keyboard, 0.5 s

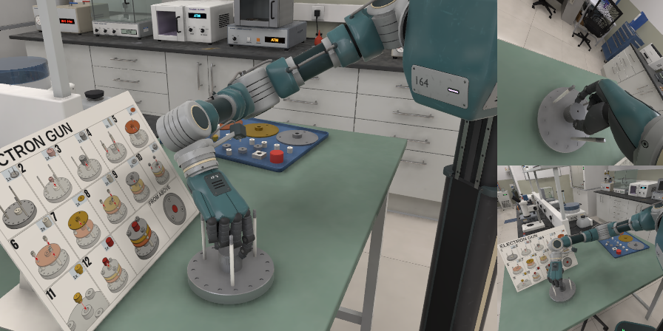R -34 461 684, 1 100 -1, 62 -1 -79, 19, tips 7 23 125, 23 68 126, 7 45 69, -10 42 62, -21 41 56. Base. Camera 523, 0 41 91, 100 1 0

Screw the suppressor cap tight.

> z6 thumb -2 -24 4 index -6 24 5
